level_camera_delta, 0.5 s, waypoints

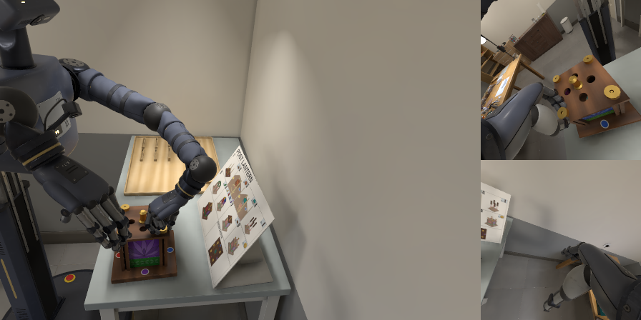R -211 400 416, 0 100 0, 96 0 -27, 96, tips 15 -12 123, 21 106 124, 4 106 125, -13 107 122, -28 104 102. L -153 646 688, 0 100 0, 92 0 38, 18, tips 16 -30 124, 24 -63 125, 6 -64 125, -10 -43 56, -22 -41 51. Base. Camera 817, 6 50 86, 99 -11 0

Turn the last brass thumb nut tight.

R500500501t500500500 L499500499501414500508t500505500i500496500m500496500r500500501l500500500 B500500500
